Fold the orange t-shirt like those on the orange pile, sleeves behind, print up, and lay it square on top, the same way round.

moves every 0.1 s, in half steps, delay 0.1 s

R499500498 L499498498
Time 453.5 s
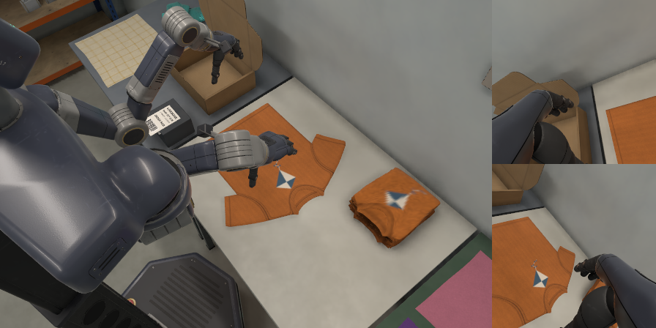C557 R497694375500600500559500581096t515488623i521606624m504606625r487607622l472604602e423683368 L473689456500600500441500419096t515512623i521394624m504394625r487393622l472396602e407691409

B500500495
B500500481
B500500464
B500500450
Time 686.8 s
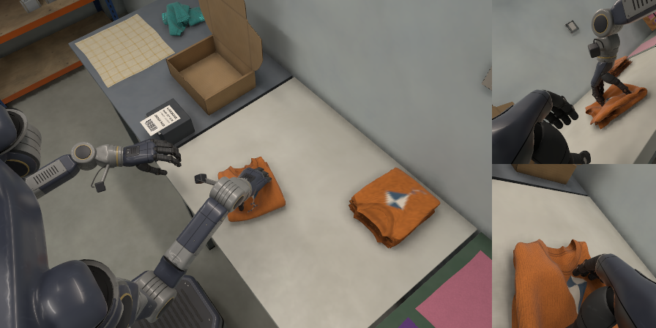C557 R482755391501600504541496591094t516492623i521597626m504606625r487607622l472603603e424730310 L425736405561579507422562492049t515485624i521421625m504421625r487420622l472419610e312713356

R496504495497470501500t499500500
R496502495499472502500i500498501
R496502495500470500500
R496504495500470500500i500497501
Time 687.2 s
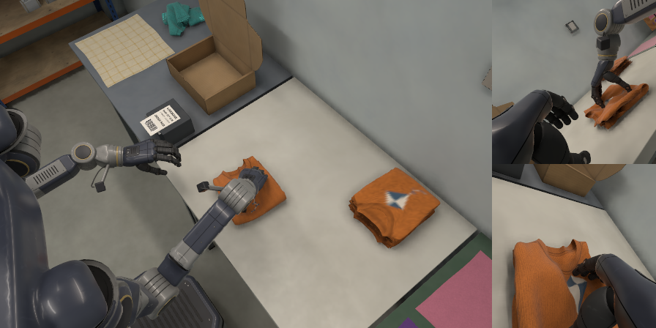C557 R482755390501600504521496598095t515492623i521597626m504607625r487607622l472603603e427729312 L425736405561579507422562492049t515485624i521421625m504421625r487420622l472419610e312713356

R496504495499472502500m499500500
R493504496499470502500i500498500
R493504496498470499500
R496504495498472499500i500499500m501500500
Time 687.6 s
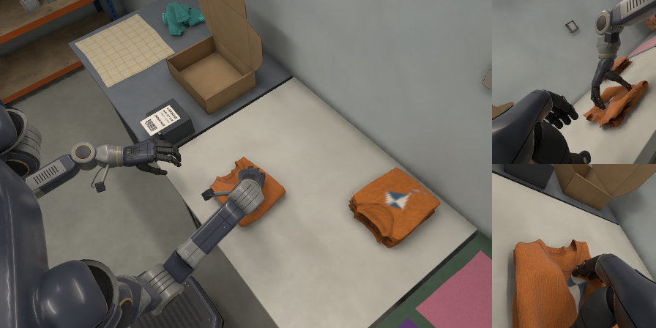C557 R481755390500600504499496600094t515492623i521596626m503606625r487607622l472603603e430728314 L425736405561579507422562492049t515485624i521421625m504421625r487420622l472419610e312713356

R496504495499472502500
R496504495499470502500
R496504495498470499500
R494504494498472499500
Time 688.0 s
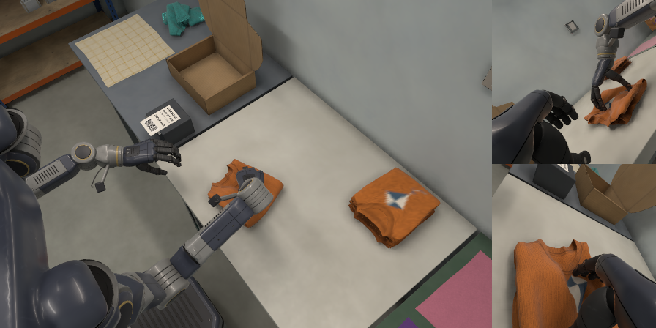C557 R480755390499600504478496598095t515492623i521596626m504606625r487607622l472603603e433726317 L425736405561579507422562492049t515485624i521421625m504421625r487420622l472419610e312713356

R494502494499472502500t500500501m501500500
R495502497499472502500t501500500
R496504495498472499500
R496504495498472499500
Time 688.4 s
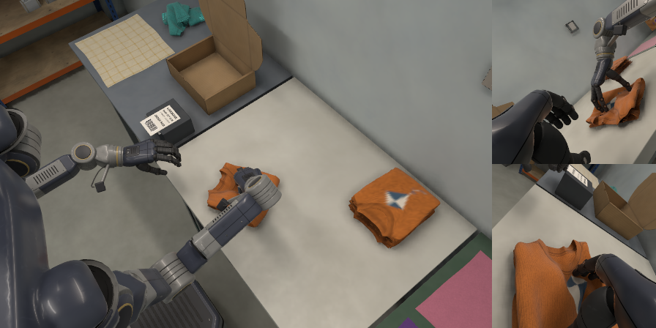C557 R480755389498600503459496591095t516492623i521596626m504606625r487607622l472603603e437724320 L425736405561579507422562492049t515485624i521421625m504421625r487420622l472419610e312713356

R496504495500472500500t499500500
R496504495500474500500
R496504495497474501500
R496502495497474501500t498501500
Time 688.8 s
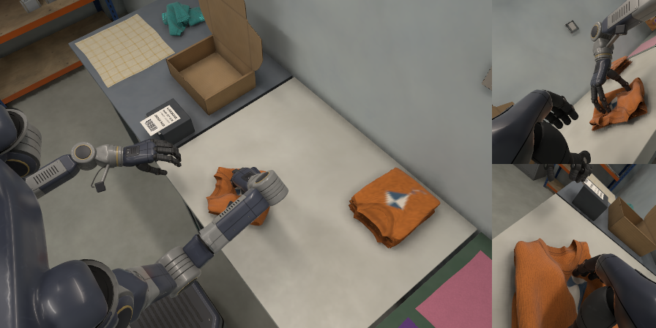C557 R479755389498600503442496581095t516491623i521596626m504606625r487607622l472603603e441722323 L425736405561579507422562492049t515485624i521421625m504421625r487420622l472419610e312713356

R496504495500474500500
R495504497500474500500
R496502495498474499500
R496502495498476499500
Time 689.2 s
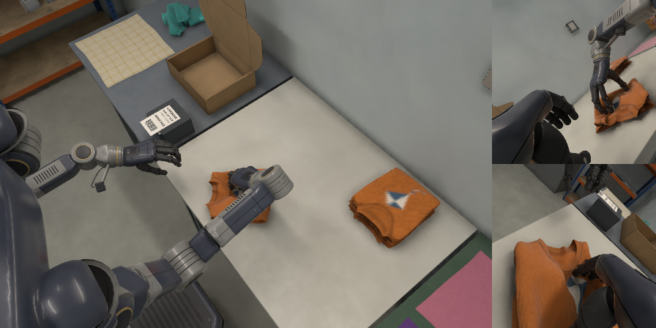C557 R478755388497600503428496569095t516492623i521596626m504606625r487607622l472603603e445719325 L425736405561579507422562492049t515485624i521421625m504421625r487420622l472419610e312713356

R495504497500476500500
R496504495500476500500
R496504495500478500500
R498502496500478500500
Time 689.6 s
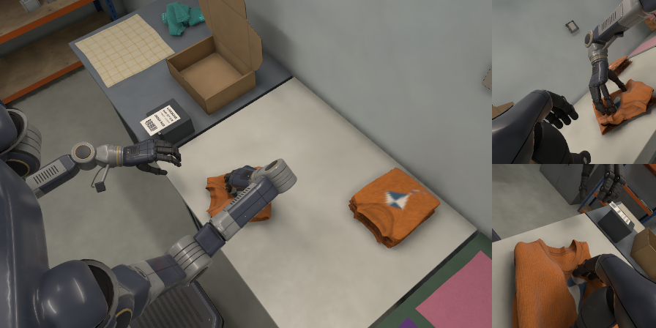C557 R478755388497600502417496556095t515492623i521596626m504606625r487607622l472603603e448717327 L425736405561579507422562492049t515485624i521421625m504421625r487420622l472419610e312712356

R498502496498478499500
R495504497498478499500m501500501e507486514
R495504497500480500500
R498502496500480500500
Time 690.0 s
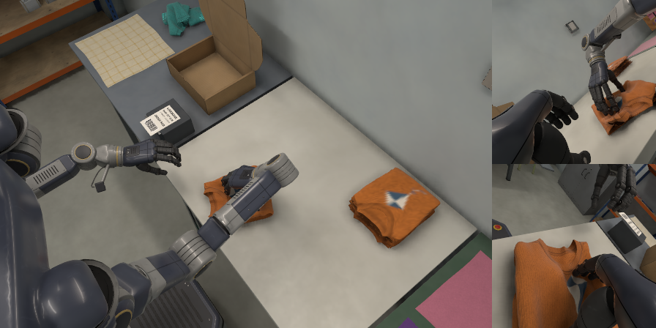C557 R477755388496600501410496542094t515492623i521596626m504606626r487607622l472603603e450714329 L425736405561579507422562492049t515485624i521421625m504421625r487420622l472419610e312713356

R498502496498480499500
R496504495498482499500
R498504496500482500500
R498504496500482500500m500500499
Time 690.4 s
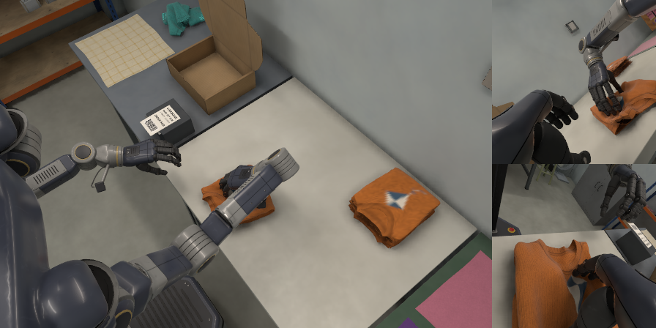C557 R477755387496600501405496530094t515492623i521596626m504606626r487607622l472603603e453711331 L425736405561579507422562492049t515485624i521421625m504421625r487420622l472419610e312713356

R496502495501484498500
R496502495499484497500
R498504496498484499500
R499502497500490500500
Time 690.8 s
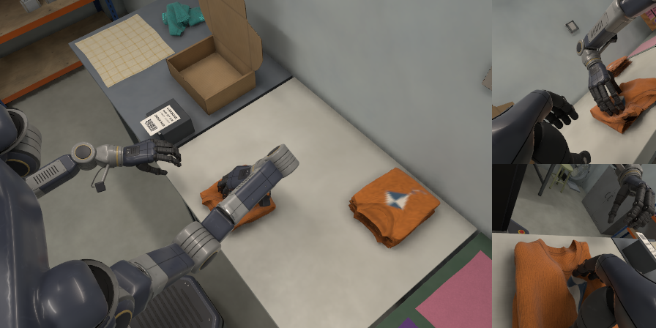C557 R476755387496600500402496518094t515492623i521596626m504606625r487607622l472603603e454709332 L425736405561579507422562492049t515485624i521421625m504421625r487420622l472419610e312713356

R499502497
Rt500501500
Rt500501500
Rt500500501m500501501
hold
Rt500501500
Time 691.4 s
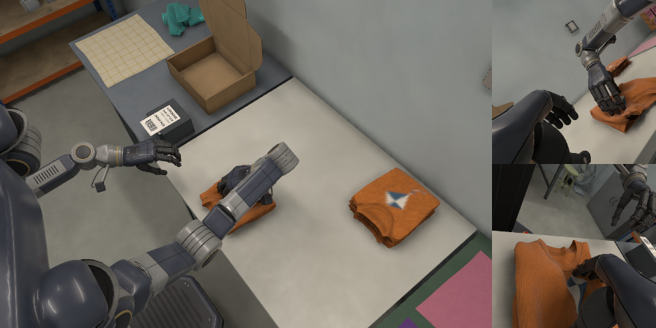C557 R476755387496600501401496516095t516492623i521596626m504607625r487607622l472603603e454709332 L425736405561579507422562492049t515485624i521421625m504421625r487420622l472419610e312712356

Rt500500499
hold
hold
Rt500501501m501500500
